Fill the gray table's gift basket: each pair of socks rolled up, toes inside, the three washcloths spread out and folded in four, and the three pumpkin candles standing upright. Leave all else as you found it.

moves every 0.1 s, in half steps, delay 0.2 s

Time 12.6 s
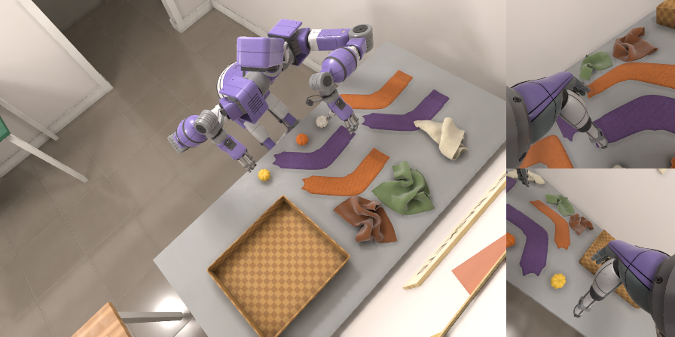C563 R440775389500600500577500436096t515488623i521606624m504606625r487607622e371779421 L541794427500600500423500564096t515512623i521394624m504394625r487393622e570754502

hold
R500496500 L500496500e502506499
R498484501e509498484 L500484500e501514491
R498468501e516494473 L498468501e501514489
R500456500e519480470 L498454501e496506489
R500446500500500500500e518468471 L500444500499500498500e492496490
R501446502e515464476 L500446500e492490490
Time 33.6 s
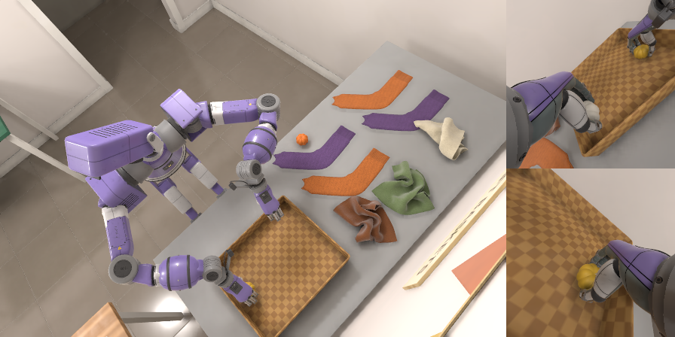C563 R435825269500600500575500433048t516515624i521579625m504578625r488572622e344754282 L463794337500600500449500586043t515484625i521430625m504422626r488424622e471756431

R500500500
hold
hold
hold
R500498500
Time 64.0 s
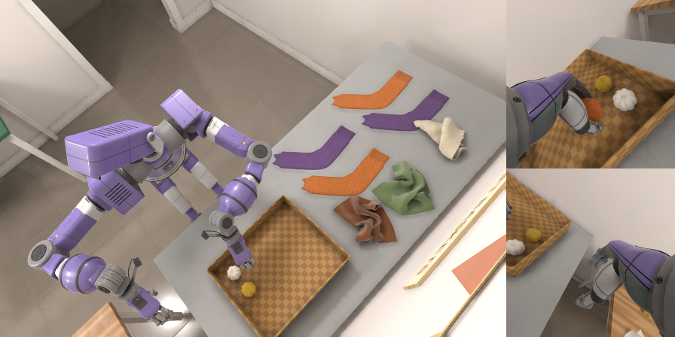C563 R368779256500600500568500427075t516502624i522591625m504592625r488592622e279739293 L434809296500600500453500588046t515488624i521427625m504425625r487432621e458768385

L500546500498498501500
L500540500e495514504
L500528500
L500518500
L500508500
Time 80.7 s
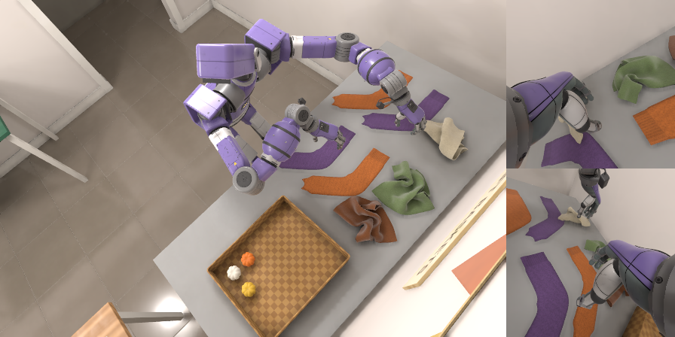C563 R527781404500600500598500479075t516502624i522591625m504592625r488592622e453753355 L605791415500600501422499562047t515484625i521422625m504422625r488421622e555756497

B506538507
B506536507
B505535507
B505534507
B505533506
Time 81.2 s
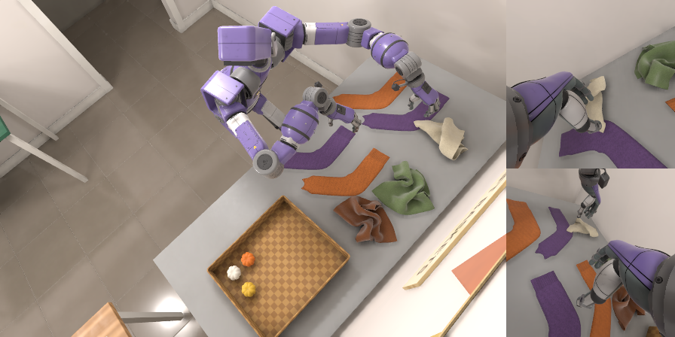C563 R544781420500600500598500481075t516502624i522591625m504592625r488592622e471753370 L621791433500600501420499560047t515484625i521422625m504422625r488421622e569756514

B505532506
B505530505
B504528505
B504527505
B504525505
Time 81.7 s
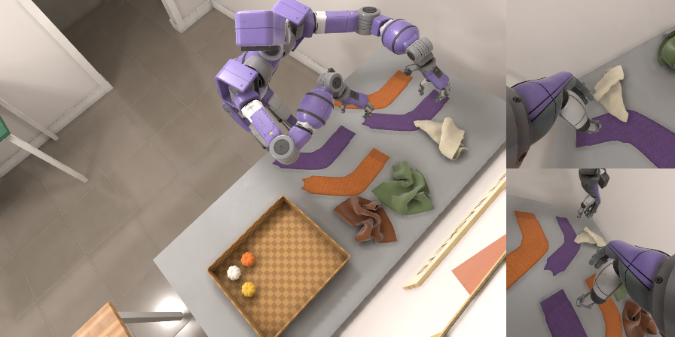C563 R558781435500600500599500483075t516502624i522591625m504592625r488592622e486753382 L634791449500600501419499558047t515484625i521422625m504422625r488421622e581756529

B504523504
B503520504
B502518504
B502517503
B502515502
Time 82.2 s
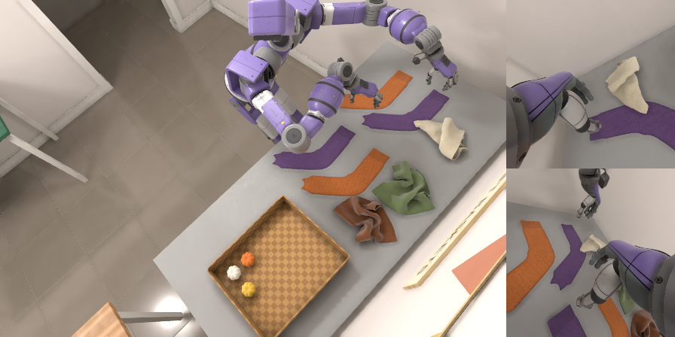C563 R568781445500600500599500485075t516502624i522591625m504592625r488592622e497753392 L644791461500600501418499557047t515484625i521422625m504422625r488421622e589756540

B502513502
B502510502
B502508502
B501506501
hold
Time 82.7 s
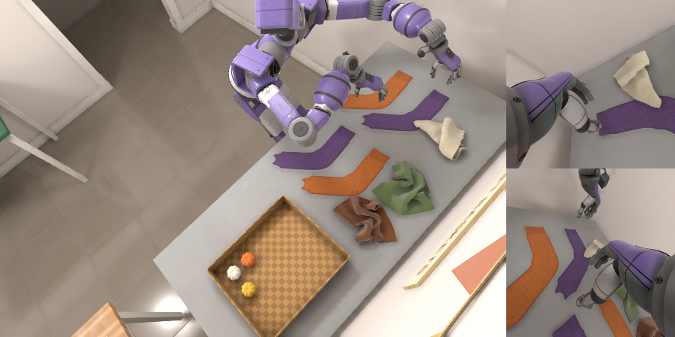C563 R573781452500600500599500486075t516502624i522591625m504592625r488592622e503753397 L649791468500600501417499556047t515484625i521422625m504422625r488421622e594756547

B500501500
hold
hold
hold
hold
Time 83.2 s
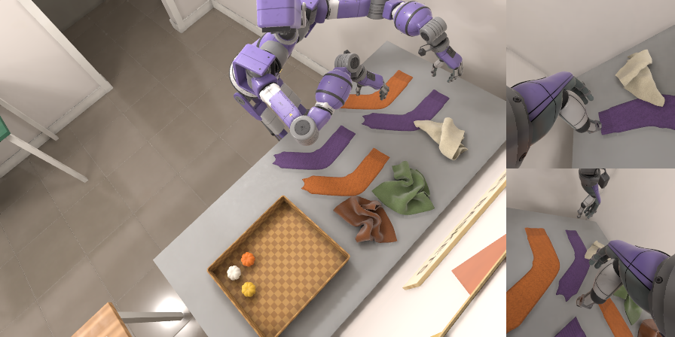C563 R574781453500600500599500486075t516502624i522591625m504592625r488592622e504753399 L650791470500600501417499556047t515484625i521422625m504422625r488421622e595756548

hold
R502506499t499505500i499497500m500497500r500498500 L502506499t500499500i500502500m500502500r500502500
R504516499t499510500i499491500m500492500r500492500 L504512499500502500500t500496500m500501500
R506530498500502500500t500514500i500488500m500488500r500488500 L506522500500504500500t500499500m500501500
R508540497t500511500i500489500m500488500r500488500 L508528499500506500500
R509552497500504500500t500504500i500499500m500499500r500494500 L510536499500508500500
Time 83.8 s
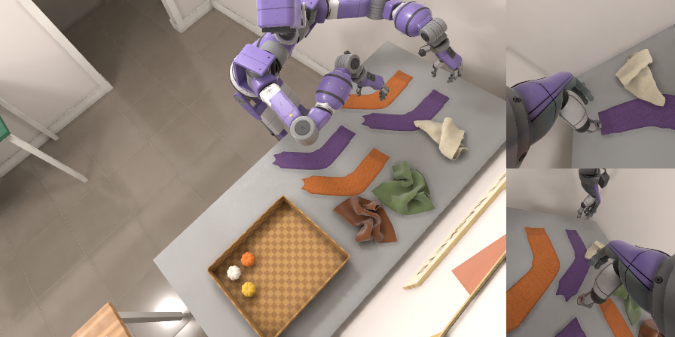C563 R575782453500600500599500486066t515506624i521587625m504588625r488589622e504754399 L651792470500600501417499556045t515483625i521423625m504423625r488423622e595756548

R509558495t500499500i500499500m500499500r500499500 L512540498500508500500
R509562495500502500500i500499500m500499500r500498500 L513546500500508500500
R511564494500504500500t500505500i500495500m500496500 L513546500497508499500
R511564496t500502500i500498500m500498500e496528506 L513546500497508499500
R511564496500504500500t500504500i500498500m500499500 L513544500500508500500
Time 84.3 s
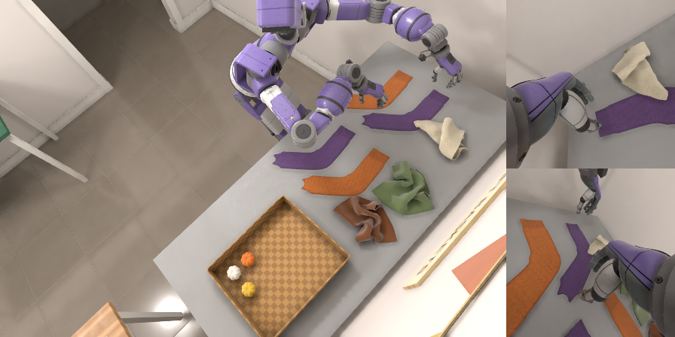C563 R577795452500600500599500484050t515514624i521579625m504579625r488579622e503761400 L654802470499600501421499562044t515483625i521424625m504423625r488423622e594760547

R511562494t499500500i501500500m500499500 L513544500500508500500
R511560494500504500500t499500500i501500500 L512544498500508500500
R508554497t500499500i500501500 L510542499499508498500
R506550500i499500500 L508542499
R504544499 L504538501500502500500
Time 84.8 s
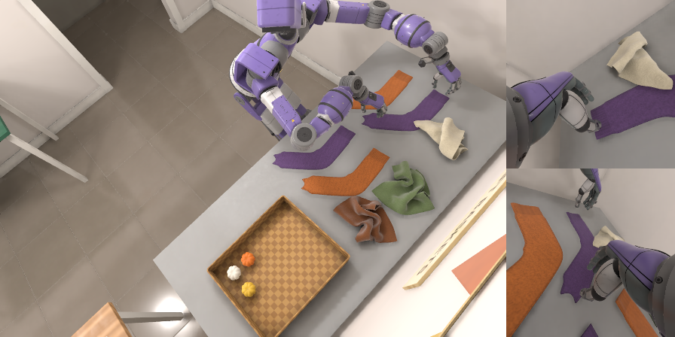C563 R580812450500600500598501480043t515518624i522576625m504576625r488577622e502769401 L657813469500600500426500567044t515483625i521424625m504423625r488423622e593765545

R502540499 L502536499
R502530499e497510503 L500530500
R500526500e498506501 L500526500
R500518500 L500518500
R500512500 L500512500
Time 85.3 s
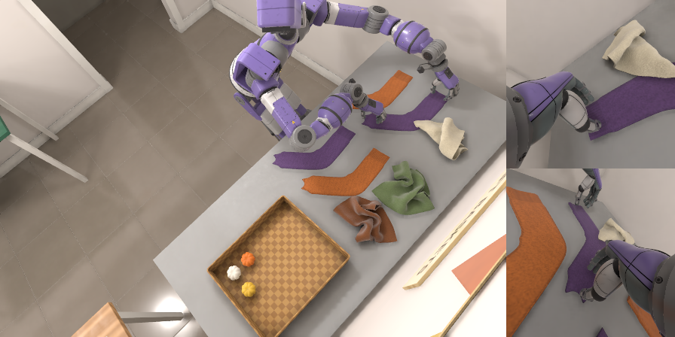C563 R581823450499600500598501480044t515517624i521576625m504576625r488577622e501775403 L658823469500600500428499569044t515483625i521424625m504423625r488423622e592769542

R500504500 L500504500
hold
hold
hold
R500502500 L500502500
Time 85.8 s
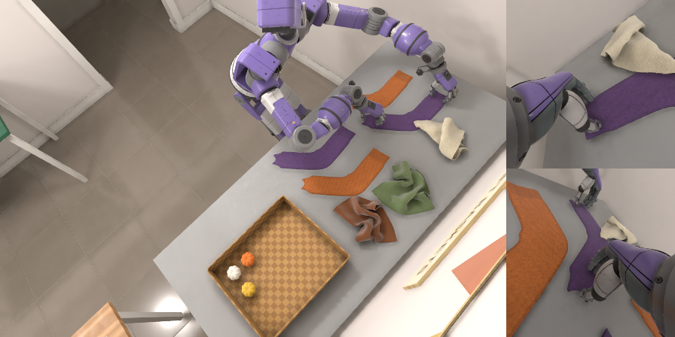C563 R581825450500600500598500480044t515517624i521576625m504576625r488577622e501775403 L658825469500600500428500569044t515483625i521424625m504423625r488423622e591770542

hold
R500504500 L500504500
R500504500 L500504500
R500504500 L500504500
R500504500 L500504500
R500504500 L500504500
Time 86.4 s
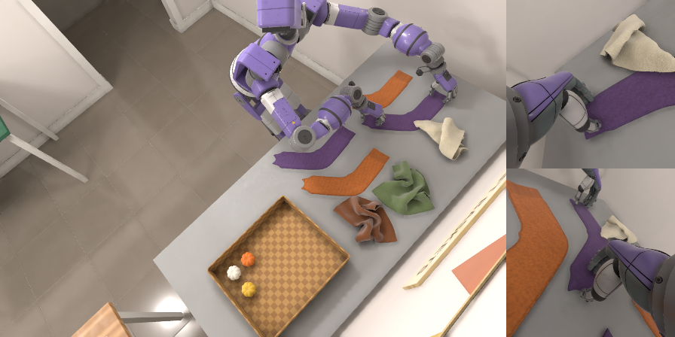C563 R581826450500600500598500480044t515517624i521576625m504576625r488577622e501776403 L658826469500600500428500569044t515483625i521424625m504423625r488423622e591771542

R500504500 L500504500
R500504500
R500504500 L500504500
Rt500505500i500495500m500495500r500495500 Lt500495500i500505500m500504500r499506500
L500504500
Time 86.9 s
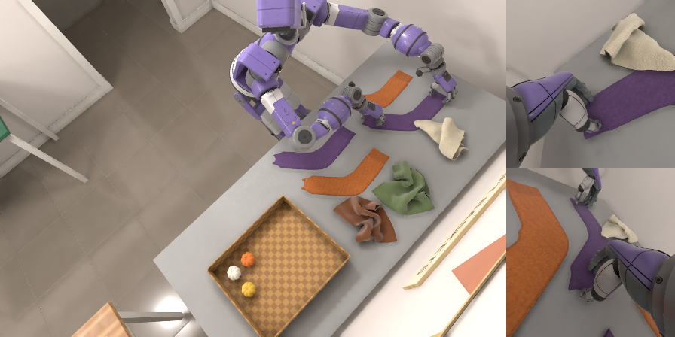C563 R581827450500600500598500480044t515517624i521576625m504576625r488577622e500776404 L658827469500600500428500569044t515483625i521424625m504423625r488423622e591771541

Ri500495500m500495500r500495500 L500504500t500495500i500505500m500504500r500506500
Rt500504500i500495500m500495500r500495500 L500504500t500495500i500505500m500504501r500506500
R500502500t500504500i500495500m500495500r500495500 L500504500i500505500m500504501r500506500
Rt500504500i500495500m500495500r500494500 Lt500495500i500505500m500505500r500506500
R500504500t500504500i500495500m500495500r500494500 Lt500495500i500505500m500506500r500506500
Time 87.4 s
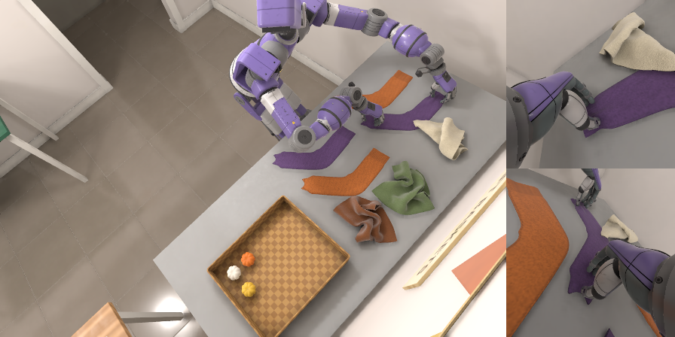C563 R581827450500600500598500480031t515523624i521569625m504569625r488569622e500776404 L658828469500600500428500569032t515476625i521431626m504429625r487432622e591771541

R500504500t500504500i500495500m500495500r500494500 Lt500495500i500506500m500505500r500506500
Rt500505500i500494500m500495500r500494500 Lt500495500i500506500m500505500r500506500
Rt500505500i500494500m500495500r500494500 Lt500495500i500506500m500505500r500506499
Rt500505500i500494500m500495500r500494500 L501506502t500494500i500506500m500505500r500506499
Rt500505500i500494500m500495500r500494500 Lt500494500i500506500m500505500r500506500
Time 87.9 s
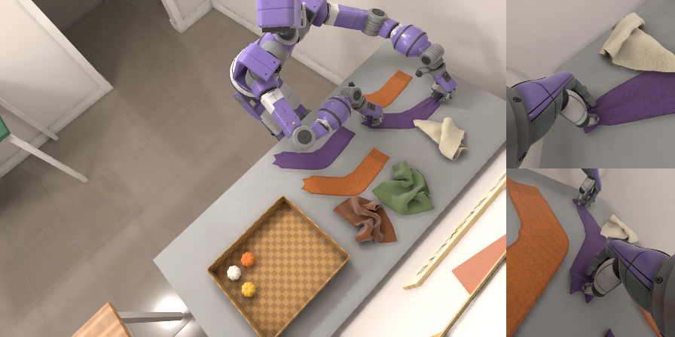C563 R581828450500600500598500480017t515529624i521561626m504562625r488560622e500777404 L658828469500600500428500569017t515470625i521439626m504437625r487442622e591771541

Rt500505500i500494500m500495500r500494500 Lt500494500i500506500m500505500r500505500
Rt500505500i500493500m500495500r500494500 L500504500t500493500i500507500m500505500r500505500
Rt500505500i500493499m500495500r500494499 Lt500493499i500507499m500505500r500505500
Rt500505500i500494499m500494500 Lt500491499i500507498m500506500
Rt500506500m500494500 Lt500496499m500506500
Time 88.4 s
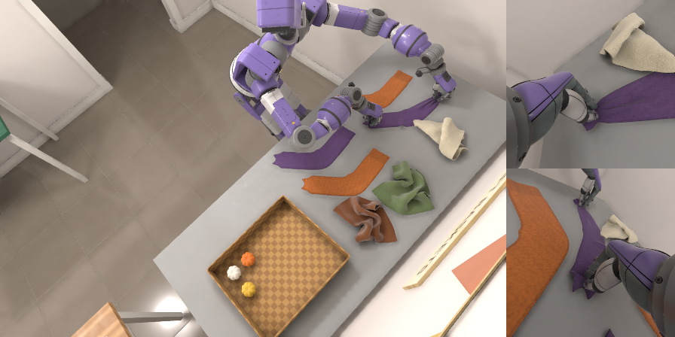C563 R581827450500600500598500480002t515536625i521552626m504554626r488550622e500777404 L658828469500600500428500569004t515464626i521446626m504445626r487450622e591771541

Rt500508499m500494499r500499500 Li499504499m500506499
Rt500510497i500495498m500497498 Lt500488496i499507498m500502498
Rt502521492i499489495m500494496 Lt501476492i498513495m500504497
Rt503530486i498483492m501492495 Lt503467486i498518492m500507495
Rt504532485i497482492m501491495 L501504502t504465484i498519491
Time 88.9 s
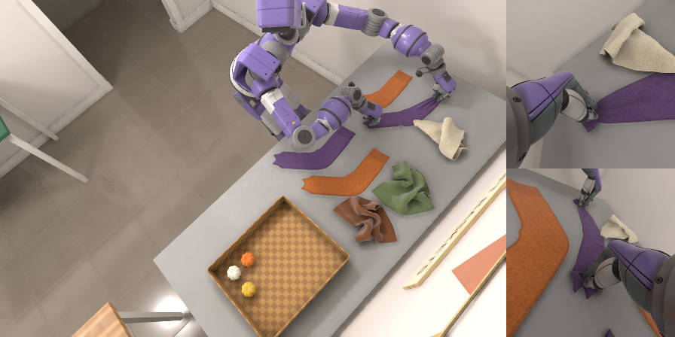C563 R581827450500600500598500480000t515538626i521550625m504550626r488547621e500777404 L658827469500600500428500569000t515464626i521449626m504450626r487453622e591771541

hold
hold
Ri497483492
hold
hold
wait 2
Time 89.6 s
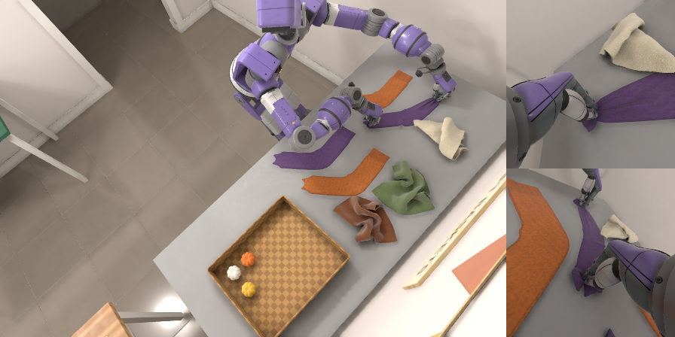C563 R581828450500600500598500480000t514542624i521549625m503550625r488547621e500777404 L658827469500600500428500569000t515462625i522448626m503450625r487453622e591771541

R500498500 L501500502
R498492501 L499494504
R496484506 L496486508
R489478512 L492478513
R484476520 L484474520
R481474525 L479474526
R481472530 L478474529
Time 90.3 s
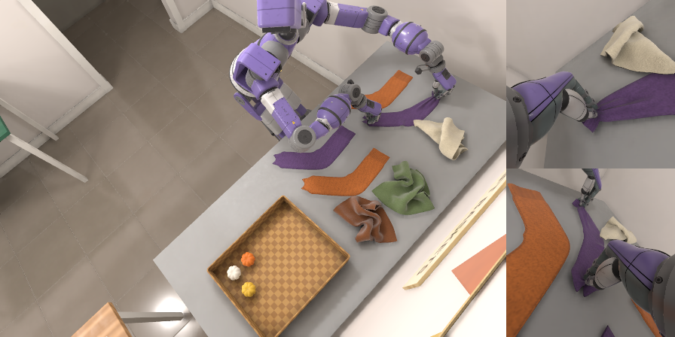C563 R579824452500600500598500480000t514542624i521549625m503550625r488547621e501776403 L657824471500600500427500569000t515461625i522448626m503450625r487453622e591771544

R480472528 L480472528
R480470523 L483468525
R485466518 L486466520
R490460514e515478499 L489460512
R493456511e515474499 L492456509
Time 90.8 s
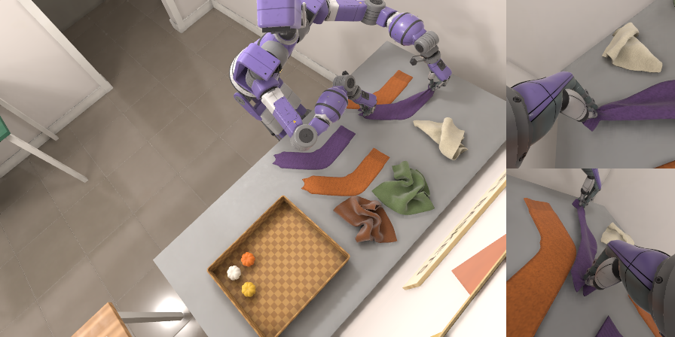C563 R574817459500600500598500480000t514542624i521549625m503550625r488547621e502775404 L651817478500600500428500569000t515461625i522448626m503450625r487453622e591769556

R494454508e515476499 L494454508
R494452508e513476500 L496452508
R496454506 L496454506
R496452506 L496452506
R496456506 L494456506
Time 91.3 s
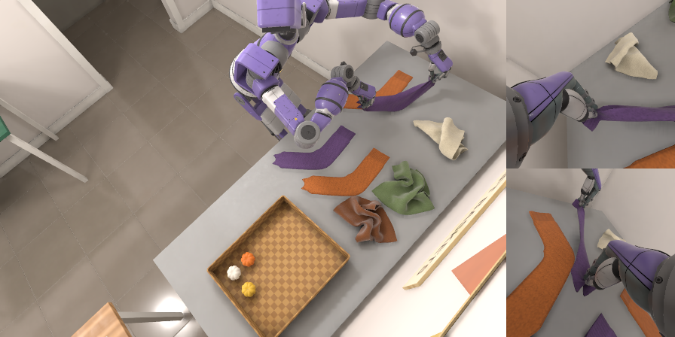C563 R572805461500600500598500480000t514542624i521549625m503550626r488547621e506769404 L650805480500600500428500569000t515461625i522448626m503450625r487453622e592764560

R496454506 L496454506
R496460506 L497458505
R497466505 L497464505
R499476504 L497476503
R499482503 L499482503
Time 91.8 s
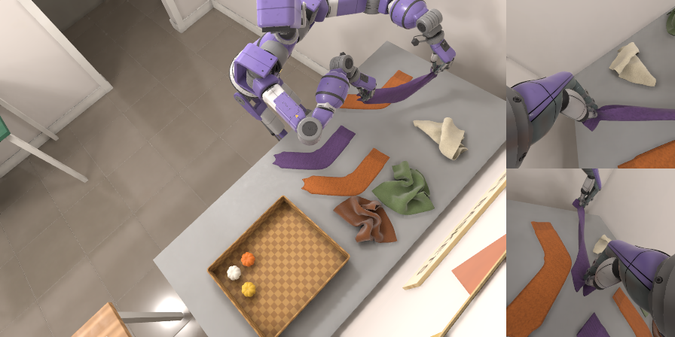C563 R571794463500600500598500480000t514542624i521549625m503550626r488547621e509763404 L648794482500600500428500569000t515461625i522448626m503450625r487453622e593760561

R498492501
hold
hold
hold
R500500500
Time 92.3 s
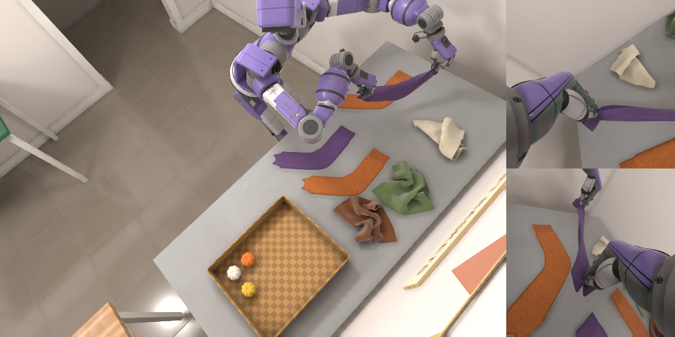C563 R571790463500600500598500480000t514542624i521549625m503550626r488547621e510762404 L648791482500600500428500569000t515461625i522448626m503450625r487453622e593758562

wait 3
B499498500
B497495500
B494491500
B492487501
B489482501
B487479501
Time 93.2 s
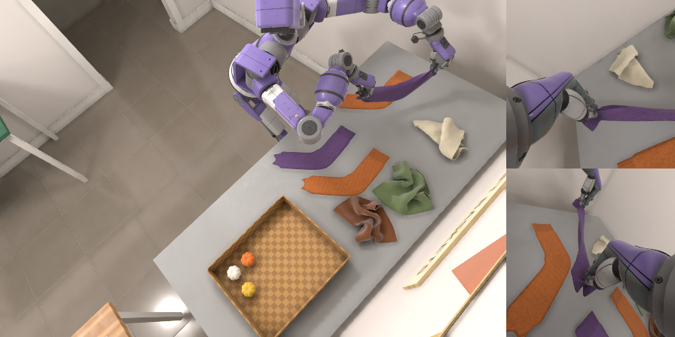C563 R569791462499600500598501480000t514542624i521549625m503550626r488547621e508762403 L646791482500600500428500569000t515461625i522448626m503450625r487453622e591758561

B485476501
B484473501
B482470501
B480468501
B479466502
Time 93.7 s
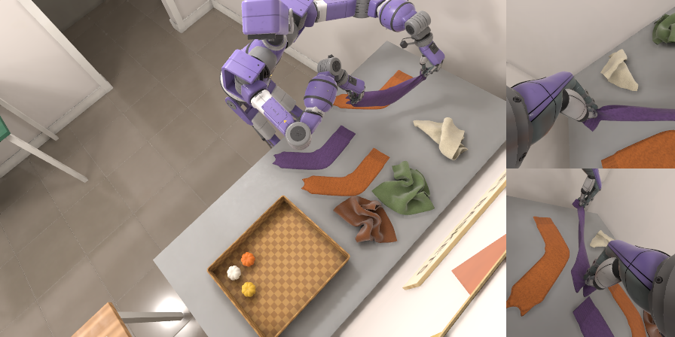C563 R557791457500600500598500480000t514542624i521549625m503550626r488547621e496762398 L635791477500600500427500569000t515461625i522448626m503450625r487453622e579758556

B478464502
B476462502
B476461502
B475459502
B475459502
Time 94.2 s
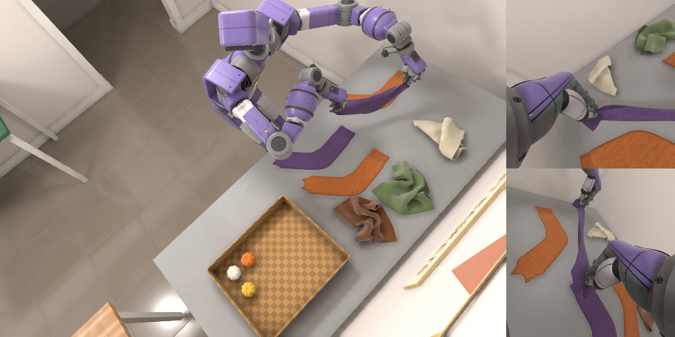C563 R538791449500600500598500481000t514542624i521549625m503550625r488547621e478762389 L615791469500600500427500568000t515461625i522448626m503450625r487453622e559758547

B475460501
L500500500 B475460501
B476461502
B476461502
B477463502
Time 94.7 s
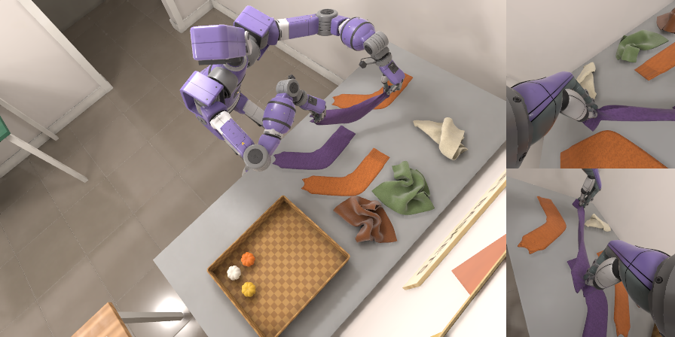C563 R516790439500600500598500481000t514542624i521549625m503550625r488547621e456762379 L593791459500600500427500568000t515461625i522448626m503450625r487453622e537758538

B478465501
B480468501
B482470501
B484473502
B485475502
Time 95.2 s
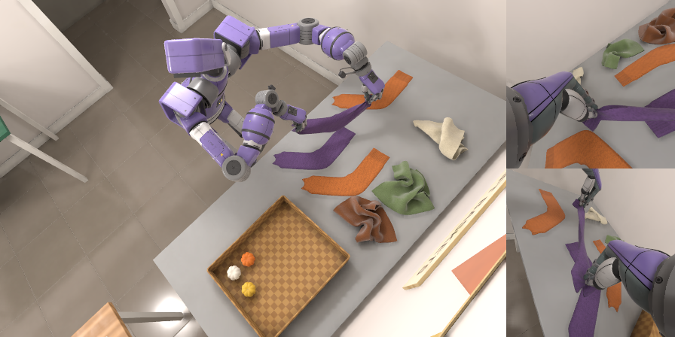C563 R496790430500600500598500482000t514542624i521549625m503550625r488547621e436762370 L573791451500600500426500567000t515461625i522448626m503450625r487453622e516758529

B487479501
B489483500
B492487500
B494490501
B496494501
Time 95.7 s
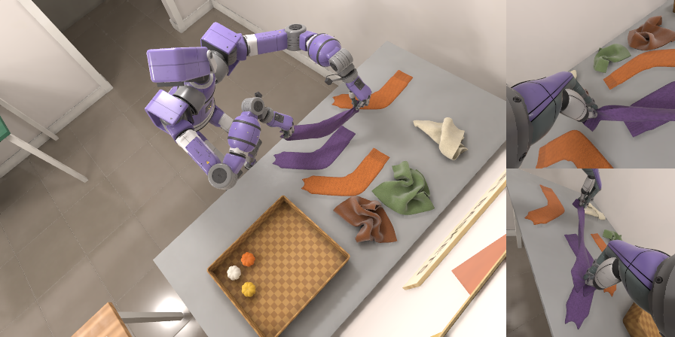C563 R484790424500600500598500482000t514542624i521549625m503550625r488547621e424762364 L560790445500600500426500567000t515461625i522448626m503450625r487453622e503758523

hold
hold
hold
hold
hold
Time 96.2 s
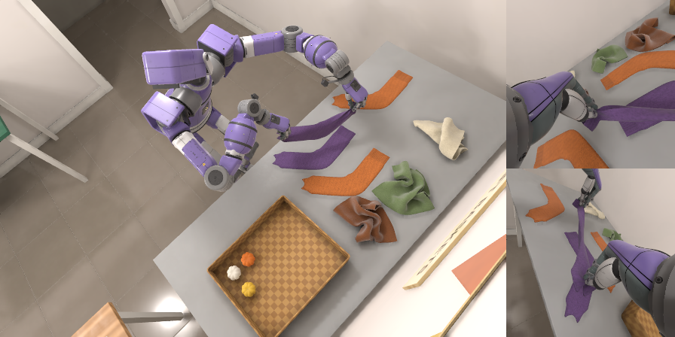C563 R481790423500600500598500483000t514542624i521549625m503550625r488547621e422762363 L558791444500600500426500567000t515461625i522448626m503450625r487453622e500758522

hold
hold
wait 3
R502500493 L500500494
R503502484 L500502487
R505504471 L501504477
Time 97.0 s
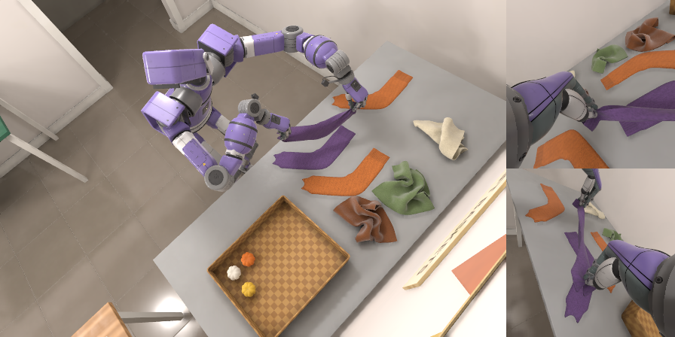C563 R481790423500600500598500483000t514542624i521549625m503550625r488547621e422762362 L558791444500600500426500567000t515461625i522448626m503450625r487453622e500758522

R506506462 L501506466
R509508451 L502508457
R511510444500498500500 L502508451500498500500
R511510439 L504508448
R509508440 L504508448
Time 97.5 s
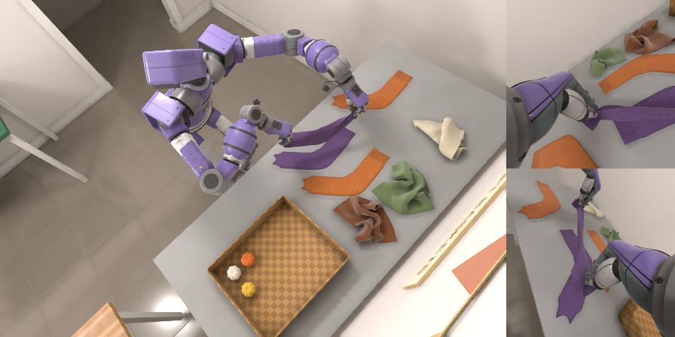C563 R482792415500600500598501483000t514542624i521549625m503550625r488547621e416762359 L558792437500600500426499567000t515461625i522448626m503450625r487453622e501759516

R509508440 L504508450
R511510439 L502508451
R512510441 L502508451499498498500
R510508442499498498500 L502510451
R509508444e473494488 L502510451
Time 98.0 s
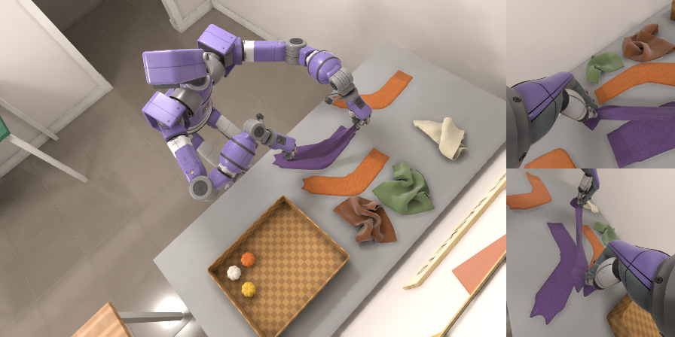C563 R485794399499600500599501484000t514542624i521549625m503550625r488547621e406763353 L559794424499600500425499566000t515461625i522448626m503450625r487453622e502759503

R508510449e475494489 L502510457
R505514465 L500512468
R501518478 L497518484
R499522496 L496522499
R496524508 L495524510
